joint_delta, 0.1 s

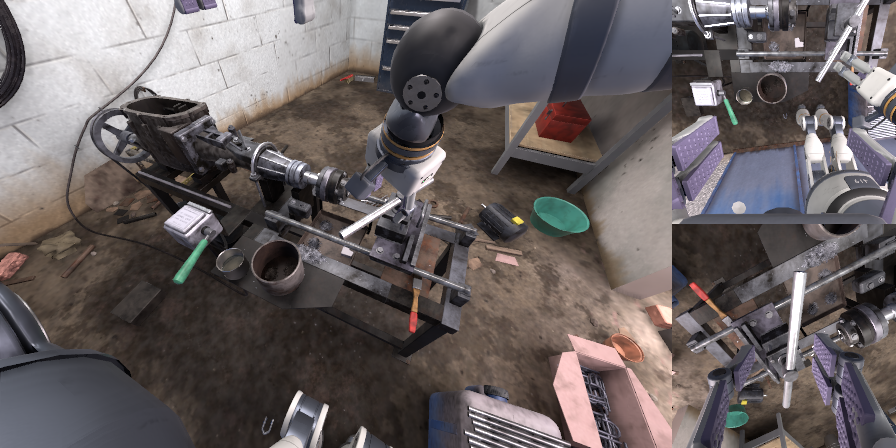R joints 145 1 68 95 104 62 -65, 426 71 315, 28 9 -96, 41 89 21, 60. L joints 170 42 70 85 -51 -112 44, 377 243 551, 0 0 -100, 0 -100 0, 120. Torso joints 368. Camera 139 32 598, 56 26 -78, 43 -90 0

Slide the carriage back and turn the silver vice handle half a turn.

R456444444469441429572494 L498500499501500502500500 T501
